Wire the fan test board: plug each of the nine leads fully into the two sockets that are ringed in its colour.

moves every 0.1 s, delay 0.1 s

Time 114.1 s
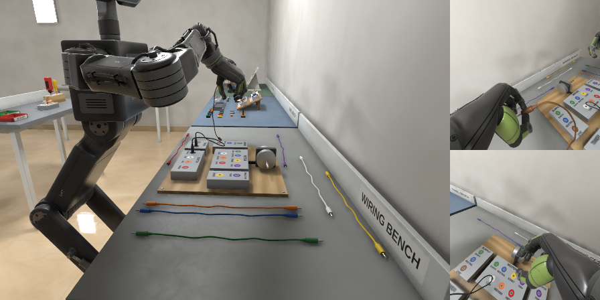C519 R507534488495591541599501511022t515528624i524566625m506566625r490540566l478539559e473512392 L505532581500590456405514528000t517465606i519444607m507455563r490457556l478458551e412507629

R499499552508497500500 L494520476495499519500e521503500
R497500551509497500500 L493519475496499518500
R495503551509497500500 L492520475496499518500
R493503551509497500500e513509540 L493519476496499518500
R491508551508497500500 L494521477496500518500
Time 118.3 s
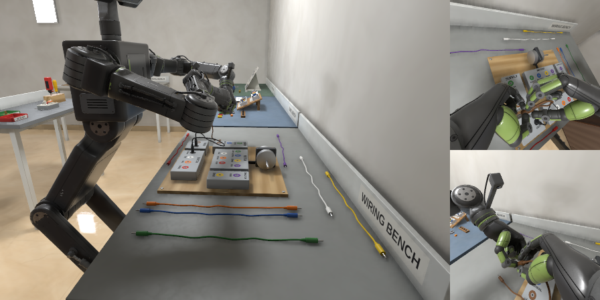C519 R496554547493573568598491519007t515535624i524557625m506557625r490540566l478539559e485538434 L495560549438549439425441529000t517465606i519444607m507455563r490457556l478458551e442516625

Rt499500500i500500499m500499500
Rt500508498i499496499m500495498r500500499
Rt501513496i498494498m500491497r500500497l501500497
Rt501514495
Ri499494498r500500497
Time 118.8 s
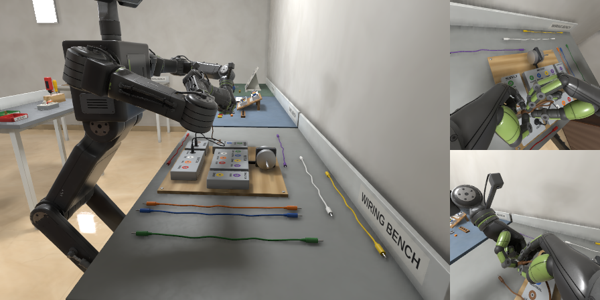C519 R496554546493573568598491519004t515536624i524556625m506556626r490540566l479539559e485538434 L495560549438549439425441529000t517465606i519444608m507455563r490457556l478458551e441516625

Rr500500497l501501497
Ri499493498r500500497
Rr500500497
Rr500500497l500500498
Lt502493497i501506497
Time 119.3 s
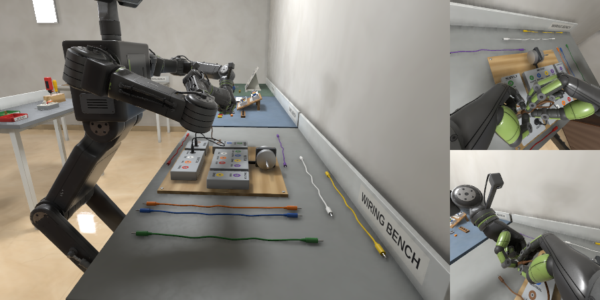C519 R496554546494573568598491519003t515537624i524555626m507555626r490540560l479540554e485538434 L495560549438549439425441529000t517465606i519444608m507455563r490457556l478458551e441516625

Lt500498499i500502499
Rr499501498l500501499 Lt500501500i500499500
Lt500503500i500497500
Lt500505500i499494499m500500501r500500501
Rr500501499l500501499 Lt500510501i499488499m500501505r500501502l500501501
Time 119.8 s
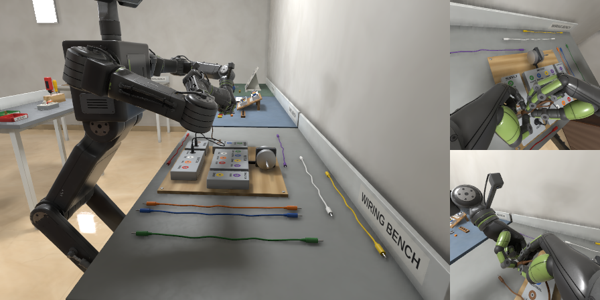C519 R496554546493573568598491519003t515537624i524554626m507555626r490541557l479541552e485538434 L495560549438549439425441529004t517467606i519442608m507455563r490457556l478458551e441516625

Lt500508501i498491500m500502507r500502506l501502505
Lt500503500i499495500m500502508r500501504l500502504
Rr500501499 L499499500m500500506r500501506l501502506
L500498501r500501505
L502497503m500499502r500501505l501501504
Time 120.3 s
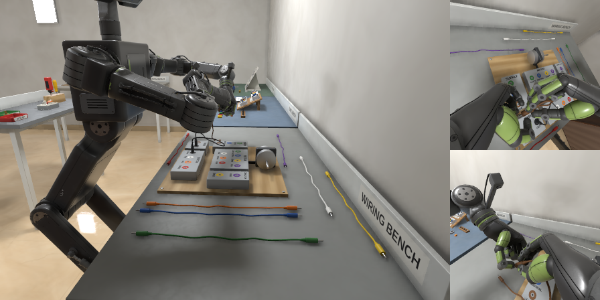C519 R496554547493573568598491519003t515537624i524554626m507555626r490542556l478541551e485538434 L495560550438549439425441529015t517474607i517432607m507457573r490459562l478461556e441516625

R499499499 L504496506r500500502
R498500499499498499500 L505496508r500500501
R496501499498495497500 L506495509
R494501499497492495500 L506495511500500499500
R492502498496488494500 L505496513500500497500
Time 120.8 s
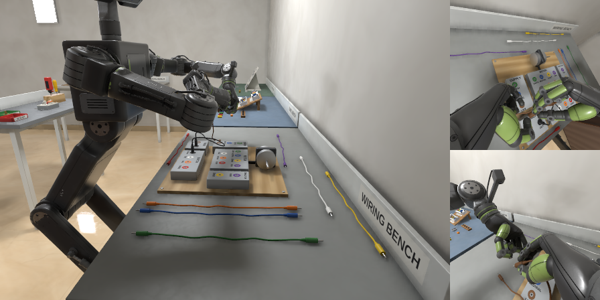C519 R495555546492575566596489524003t515537624i524554626m507555626r490542556l478541551e485537433 L499558554438550439424441529015t517474606i517432607m507456574r490460566l479461559e442515625

R490503498495486492500e504486493 L503497516500500495500
R490503498495485492500 L500498520501500492500
R489502499495485492500 L498499522501500490500
R489502499494485492500 L495500523500500489500
R489502499494485492500 L493502523500500488500
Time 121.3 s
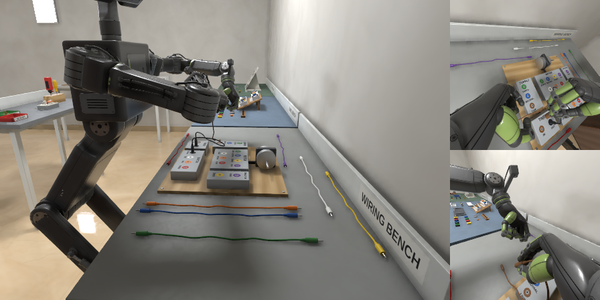C519 R491557546487581557586480547003t515537624i524554626m507555626r490542556l478541551e486531430 L500558563444557439418450529015t517474606i517432607m507456574r490460566l479461559e436514627

R489502499495485492500 L491504523500500488500
R489502498495485492500 L489505522500500489500
R489503498494485492500e504478502 L487505521500500489500
R489503499494485492500e504475505 L487506520500500488500
R488502499495485492500 L486507519500500488500
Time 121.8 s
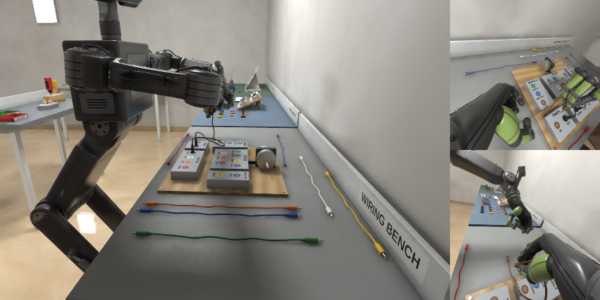C519 R484559545486589543562474574003t515537624i524554626m507555626r490542556l478541551e488521429 L495561577459568439409471529015t517474606i517432607m507456574r490460566l479461559e422508629

R489503499495485492500 L485507519501499489500e474495500
R489503499494485492500 L485507519501499489500e475495498
R489503499494485492500 L485507518500500488500
R488504499495484492500 L483509518500500488500
R488504500495484492500 L484508518500500488500
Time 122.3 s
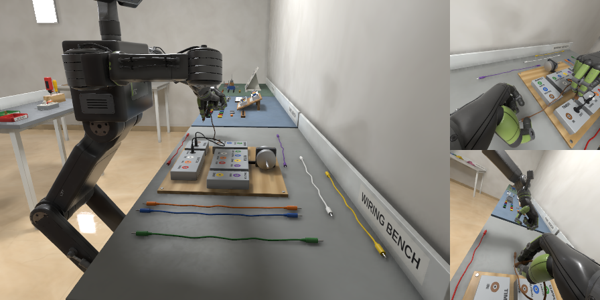C519 R479562544490595530535475591003t515537624i524554626m507555626r490542556l478541551e489509433 L488567588476575439404492528015t517474606i517432607m507456574r490460566l479461559e408504628

R490506499494485492500 L483508518500500489500
R491506499494485492500e497471519 L484508518500500488500e479507496
R491506499495485492500e496473520 L484508518501500488500e478513494
R491507499495485492500e496481518 L484508518501500488500e478517494
R492509499494485492500e497490517 L483508518500500489500e479520493
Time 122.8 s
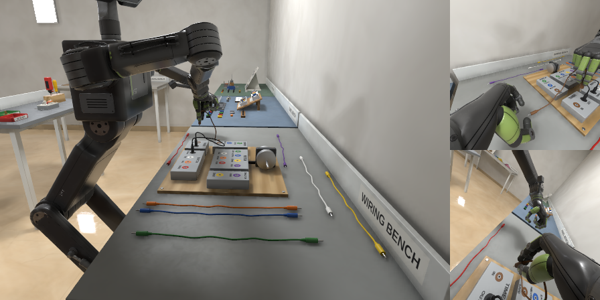C519 R474566544497598519506481598003t515537624i524554626m507555626r490542556l478541551e488495441 L481571598492579439405511528015t517474606i517432607m507456574r490460566l479461559e396506626

R493510499495486492500e499500513 L483508519500500489500e481522492
R495512499496488493500e502511509 L484508519500500489500e482525492
R496515499497491495500e504520505 L485508518501500489500e483527491
R498518499498495498500e504526502 L487508517501500489500e486528490
R499518498e503529500 L488507516500500490500e490529490
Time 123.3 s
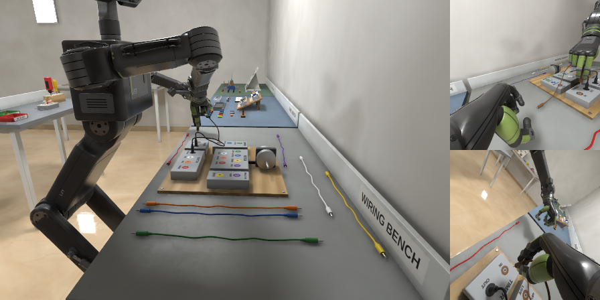C519 R472574544507599511480491598003t515537624i524554626m507555626r490542556l478541551e489497446 L473577609511579439410533527015t517474606i517432607m507456574r490460566l479461559e385518622

R500514498500500499500e502524499 L491504512500500493500e493521492
R500509499e501517500 L494502507500500496500e497514495
R500504499500500500500e500509502 L497501503
L499500501500500499500
hold
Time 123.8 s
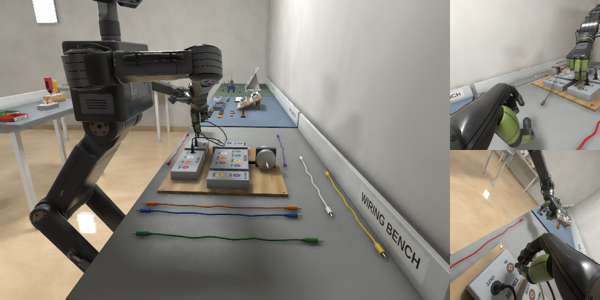C519 R472580544507599510480492598003t515537624i524554626m507555626r490542556l478541551e490507445 L470579614518577439413542527015t517474606i517432607m507456574r490460566l479461559e381529618

hold
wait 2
L500498499
R500500499
hold
hold
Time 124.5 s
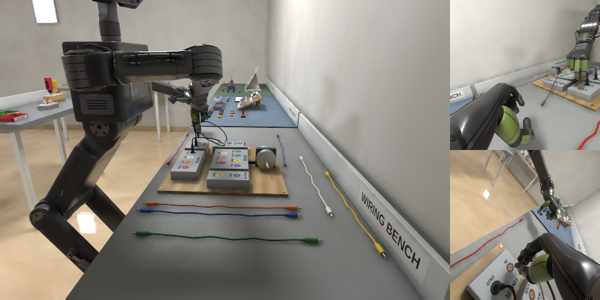C519 R472579544507599510480492598003t515537624i524554626m507555626r490542556l478541551e490507445 L470579614519577439414542527015t517474606i517432607m507456574r490460566l479461559e381529618

hold
R499500499e500505502 L500499499
R499502499500500499500e501510501
R499504499500500498500e500514499
R498506498e500513499
R498505498500500499500e499513501
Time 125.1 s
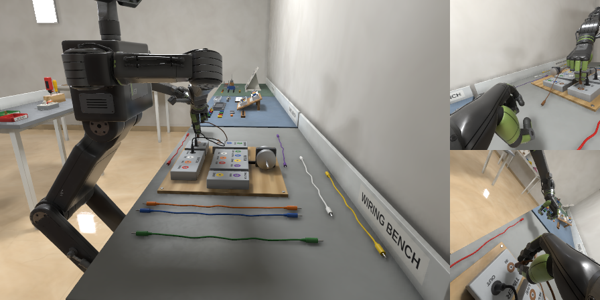C519 R472581544508599510480492598003t515537624i524554626m507555626r490542556l478541551e490511444 L470579614519577439414542527015t517474606i517432607m507456574r490460566l479461559e381528618

R499504499e499514501
R500504500e499513501
R500506498e499513500
R500502499e499510500
R500503499e499509500
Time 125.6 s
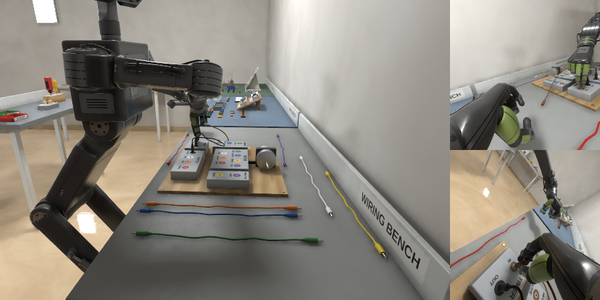C519 R471583544509599510479492598002t515537624i524554626m507555626r490542556l478541551e489518443 L470579614519577439414542527015t517474606i517432607m507456574r490460566l479461559e381528618

Rt501515495i498493497m499491496r500501500e499507501
Rt502517494m499491495
Rt502519493i498491496m499490495
hold
hold
